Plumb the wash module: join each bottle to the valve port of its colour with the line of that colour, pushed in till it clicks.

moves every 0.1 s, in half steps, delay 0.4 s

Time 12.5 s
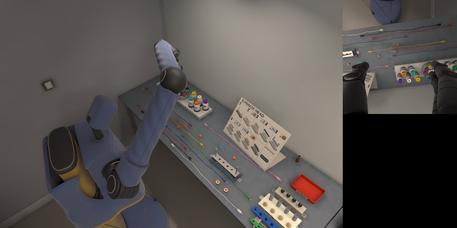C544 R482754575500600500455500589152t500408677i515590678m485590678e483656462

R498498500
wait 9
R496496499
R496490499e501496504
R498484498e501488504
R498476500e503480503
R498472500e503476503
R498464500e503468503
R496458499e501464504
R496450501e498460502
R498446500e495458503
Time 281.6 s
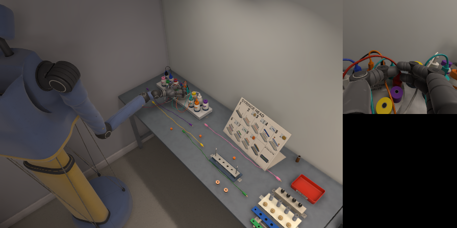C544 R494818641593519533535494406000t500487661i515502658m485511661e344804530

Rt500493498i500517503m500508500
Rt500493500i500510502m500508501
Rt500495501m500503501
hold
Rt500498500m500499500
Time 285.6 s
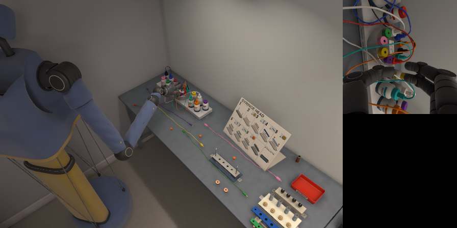C544 R482812632556555562541417537019t500478658i515520660m485520660e398792471

R462510512469436468500
R459512511471436469500
R454512512470434467500
R450510513472434467500
R446510514475432469500
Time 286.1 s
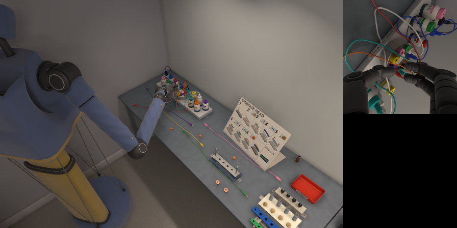C544 R472816636535563569478434572019t500478658i515520660m485520660e425774464

R440508515475432471500
R435508514476432473500
R430508515478432474500
R425508514478430476500
R419508513478430476500
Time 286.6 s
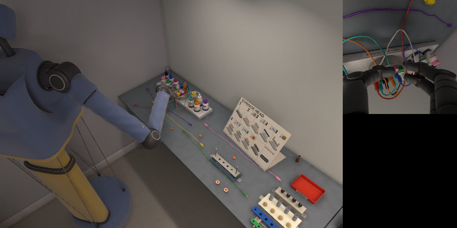C544 R459820639516572568426463556019t500478658i515520660m485520660e446755471

R415508512479432478500
R410510511478432482500e503510591
R408508512479434486500e491524600
R404510510479436488500e488520607
R401510507477438487500e486514616
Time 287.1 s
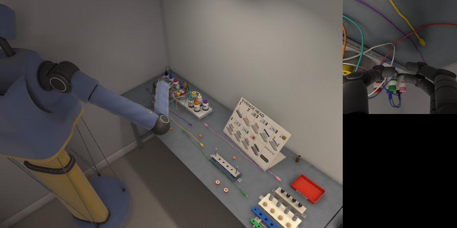C544 R439823643496583556400493503019t500478658i515520660m485520660e456746489

R395512504475438487500e476516628
R388514502475438487500
R402516499477448487500e473506620
R423514494481460488500e492478604
R439514491483468489500e508454592
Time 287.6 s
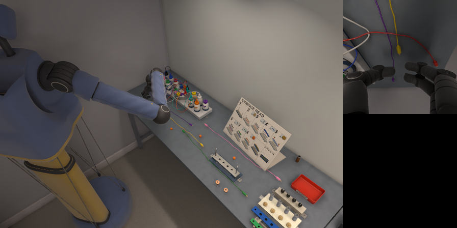C544 R413828645482593532415502447019t500478658i515520660m485520660e453751516

R444516486485468487500e507446591
R445522481486468481500e502446594
R453522481489472480500e495454583
R468518484494480483500e495468560
R483510487496488489500e495480536
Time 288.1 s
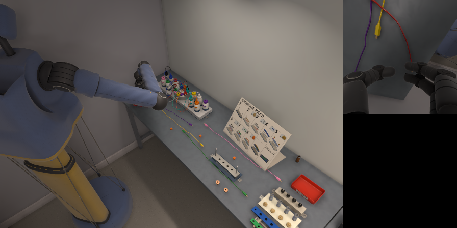C544 R389834643487599506447498415019t500478658i515520660m485520660e451745543

R492504491497494495500e497494515
hold
R498498498500500500500
hold
hold
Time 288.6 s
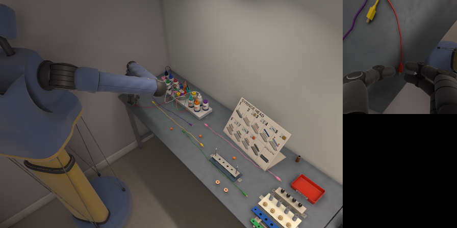C544 R383839639499600500462500408019t500478658i515520660m485520660e449737557

hold
hold
R496496499
hold
hold
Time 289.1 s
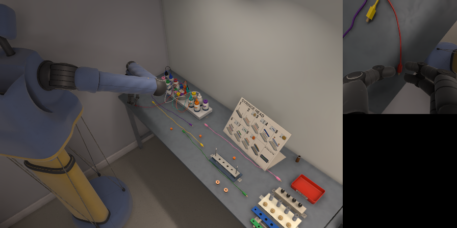C544 R383839639499600500462500408019t500478658i515520660m485520660e449737557

hold
R499514496500508500500e506492501
R500530492500514500500e509484502
R501536494502510500500e508482507
R499534496502506500500e506482509
R500526498e504486509
R500514498e504488507
R499506496
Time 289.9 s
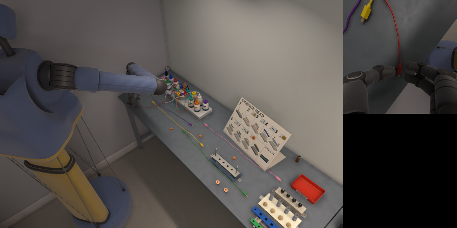C544 R383844638500600500456500410019t500478658i515520660m485520660e450735558

hold
hold
Rt500504501i500496500m500496500
Rt500505501i500495500m500495500e501492506
Rt500505500i500495500m500495500
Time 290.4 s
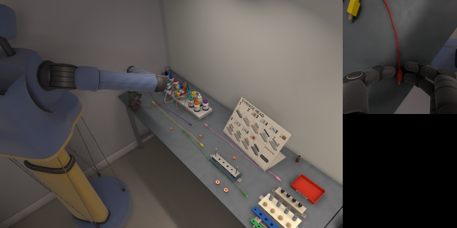C544 R383849638500600500455500411019t500478658i515520660m485520660e451732560

R498496500t500504500i500495500m500495500
Rt500503500i500495500m500495500
Rt500499500i500495500m500500499
Ri500495500m500501500
Rt500501499i500500499m500499499
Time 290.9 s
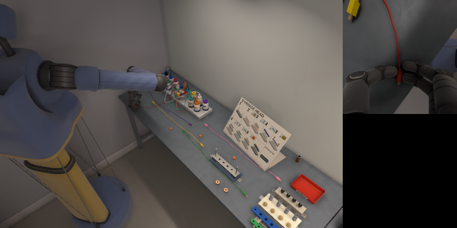C544 R383849638500600500455500411009t500483659i515515660m485515660e451731561

Rt500504498i500499499m500496499e501494504
hold
Re502484510
hold
Rt500503499m500497499
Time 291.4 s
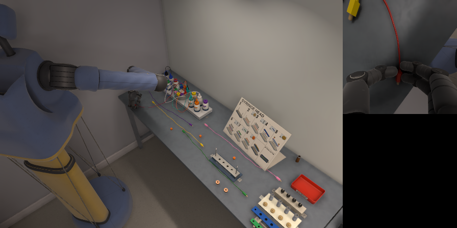C544 R383849638499600500455500411005t500484659i515510660m485514660e452731561

Ri500499499m500496498
Rt500504498i500498499
R498496498t500505498m500495498
Ri500497499
Rt500505497m500494498
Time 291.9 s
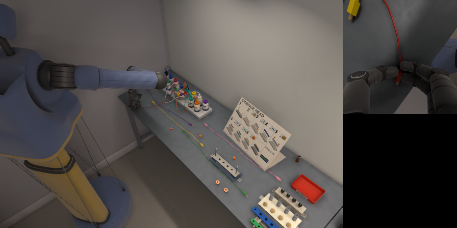C544 R383849638500600500455500411003t500485658i515509659m485513660e452729562

Rt500506497i500496499
R496496501t500507496i500496498m500493497
R488490511503502497500
R484480522509502492500t500508496i500496498m500492497
R502464528515490486500t500508495
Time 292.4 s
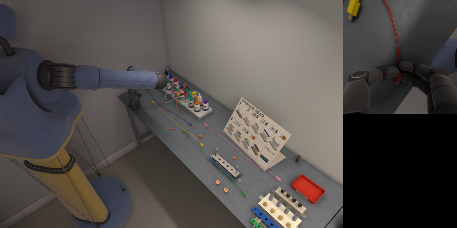C544 R383849638499600500455500411002t500486659i515508659m485513660e452729562

R525448529520476479500t500509495i500495497m500491496
R550440522519466475500t500510494
R562442513514462472500i500494497m500490496
R570444510512462471500t500511493m500490495
R572444509510462469500i500494497m500489495
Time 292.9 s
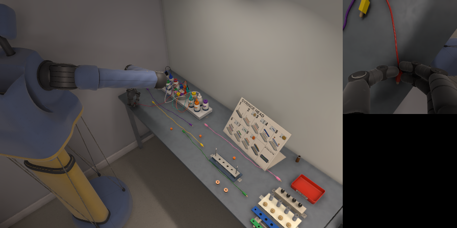C544 R383844643506599509459511409001t500486659i515507659m485512660e453726564

R576444510507462466500t500512493
R576446510507464464500t500512492m500488494
R578446510504468462500t500513492i500493496
R578448510502470461500e524464480
R578448512501470459500t500514491m500487494e521462483
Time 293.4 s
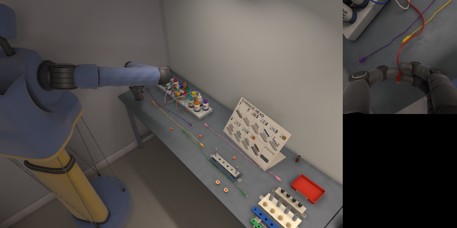C544 R404827648528592528503528404000t500486659i515505658m485512660e461715558

R579448514501472459500
R581448517499476457500t500515490i500492496m500486493
R580450520499480455500
R579452524500482453500
R582452527500486451500t500517489i500491495m500484492
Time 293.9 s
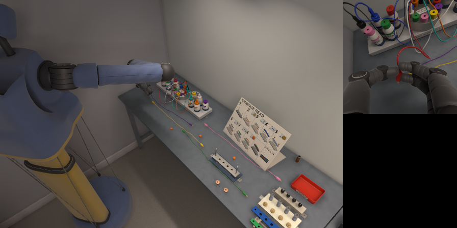C544 R425814652547579540537524410000t500487660i515505658m485512661e467705553

R581456534502490453500
R578462540504492452500
R578470549506498454500t500518487i500490493m500483491
R574480558511502455500
R561500565514504462500
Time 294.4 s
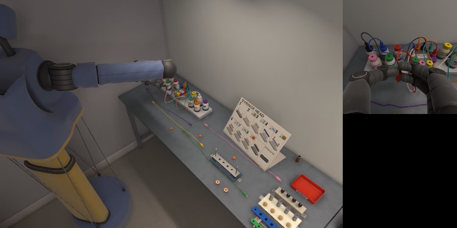C544 R449801659568555549558501418000t500487660i515504659m485512661e469697552

R545516564519506473500t500520486i500490493m500481490
R527530551519506486500
R512536536518504496500
R503530524513502501500t500521484i500488492m500480489
R497522515509500502500
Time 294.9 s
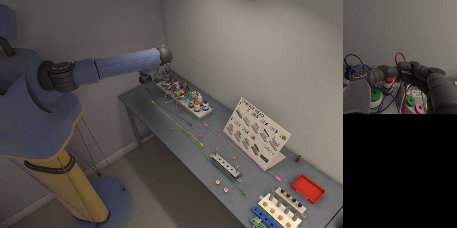C544 R470798676584519551554486417000t500487660i515503658m485512661e459688575

R495512505
Rt500522483i500488492m500479489
hold
hold
Rt500524482i500487491m500478488
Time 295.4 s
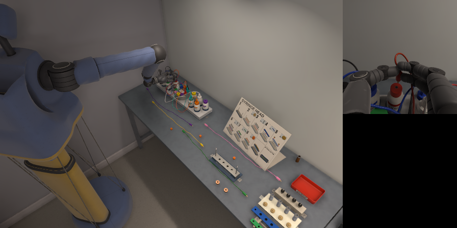C544 R473805682585512551552494415000t500487660i515503658m485512661e452693585

hold
R498496498
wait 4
Rt500524481i500486491m500477487
hold
hold
hold
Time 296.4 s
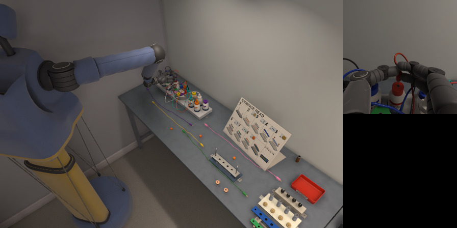C544 R472806682585513552552494415000t500487661i515502658m485512661e452693585

R500500498498500500500
R502504498497500503500
R500506498497500503500
R500506498497500503500
R498506498
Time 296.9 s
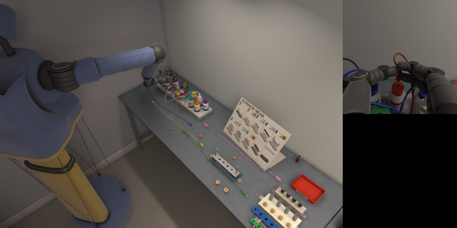C544 R473806682585513551552494415000t500487661i515502658m485512661e452693585

R498506498
R498508498
R498508498
R498510498
R498512498
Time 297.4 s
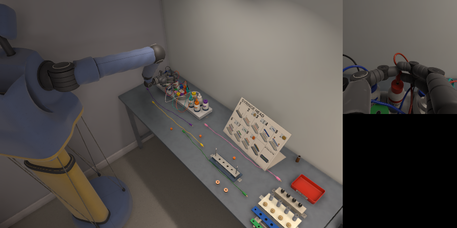C544 R473809682584516551553493415000t500487661i515502658m485512661e451693585

R498512498
R500512498
R500512500
R500514500
R500516500
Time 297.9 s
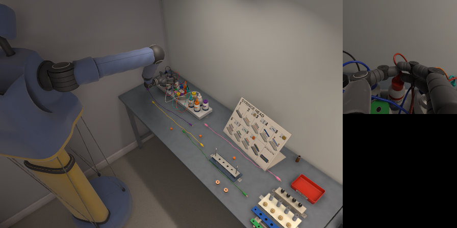C544 R473811682584516551553493415000t500487661i515502658m485512661e450695586

hold
R500500500
hold
hold
hold
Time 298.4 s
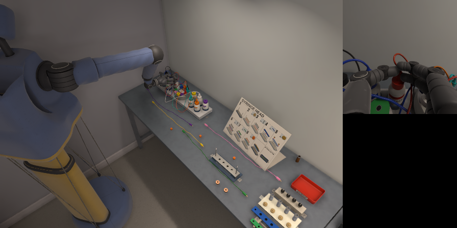C544 R473811682585516551552493415000t500487661i515502658m485512661e449695587

hold
R498500500
Ri500487491
R498498500t500518485i500493494m500483490
Rt500509493i500502499m500492495
Rt500494498i500515502m500505498
R498496500t500492499i500517502m500507499
Rt500491499i500515502m500507500
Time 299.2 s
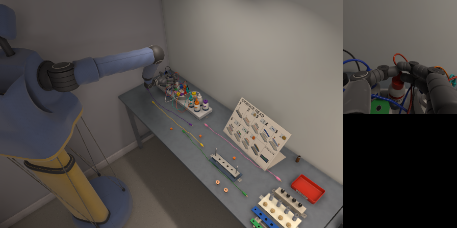C544 R473811682584516551553493415000t500487661i515502658m485512661e450695586

Rt500496499i500506501m500506501
Ri500501500
Rt500501500i500499500
hold
hold
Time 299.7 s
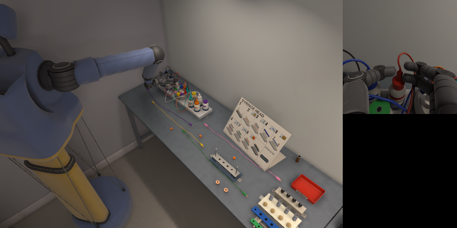C544 R473812683585516551552493415018t500479659i515520660m485519660e450695586

R483486496498502502500t500499500i500501500m500502500
R467474491500502508500
R457464470501504522500m500501500
R450460449504506536500m500499500
R459464431506508546500
R469472423509510549500e557518375
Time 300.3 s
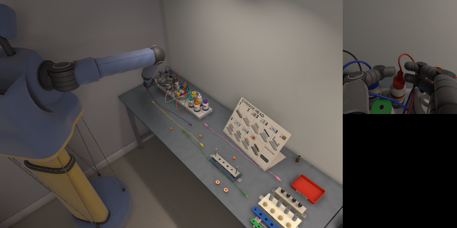C544 R470809682585519550552494415019t500479659i515520660m485521660e453695583

R480480418511514549500m500499500e545518388
R486486415511516549500e537508396
R493492409508518547500e534494401
R500494404506522548500
R504498403505524544500
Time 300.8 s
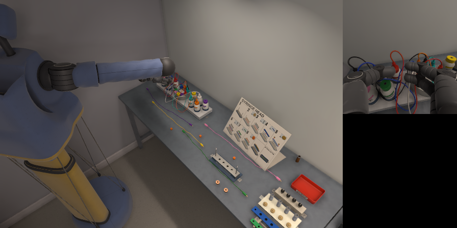C544 R461802664575549545541519411019t500479659i515520660m485521660e468701551

R506502405505524540500
R511508401503526540500
R514512395501528541500
R518516392500528539500
R521518389500530539500
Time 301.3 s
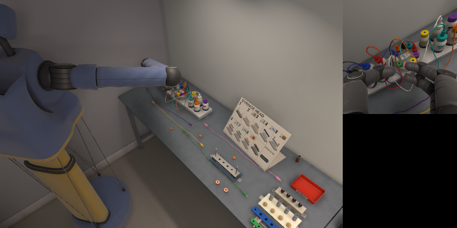C544 R461802640557573537512537408019t500479659i515520660m485520660e477697525

R525522388498532537500
R527524388497532533500
R528528385495534532500
R531530387494534530500
R532534391494532528500
